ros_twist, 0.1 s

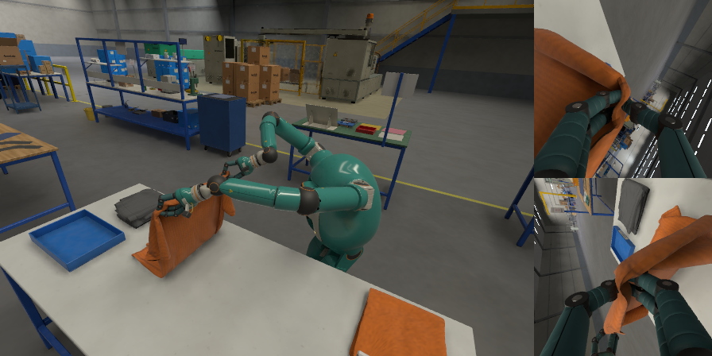R 572 -43 386, 85 -23 -47, -45 12 -88, 0, tips 0 -3 141, 12 4 144, -12 6 145. L 815 200 386, 86 -23 -46, 51 22 83, 0, tips 0 5 142, 12 -7 145, -12 -6 144. Base. Camera 646 1022 909, -23 -86 -45, -97 23 5

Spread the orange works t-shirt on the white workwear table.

right_twist: {linear: {x: 0.004, y: 0.000, z: -0.002}, angular: {x: 0.00, y: 0.00, z: 0.00}}
right_gripper: {position: 0.000}
right_thumb: {thumb_x: 0.000, thumb_y: 0.000, thumb_z: 0.000}
right_index: {index_x: 0.000, index_y: 0.000, index_z: 0.000}
right_middle: {middle_x: 0.000, middle_y: 0.000, middle_z: 0.000}
left_twist: {linear: {x: 0.000, y: 0.000, z: 0.000}, angular: {x: 0.00, y: 0.00, z: 0.00}}
left_gripper: {position: 0.000}
left_thumb: {thumb_x: 0.000, thumb_y: 0.000, thumb_z: 0.000}
left_index: {index_x: 0.000, index_y: 0.000, index_z: 0.000}
left_middle: {middle_x: 0.000, middle_y: 0.000, middle_z: 0.000}
cmd_vel: {linear: {x: 0.000, y: 0.000}, angular: {z: 0.00}}
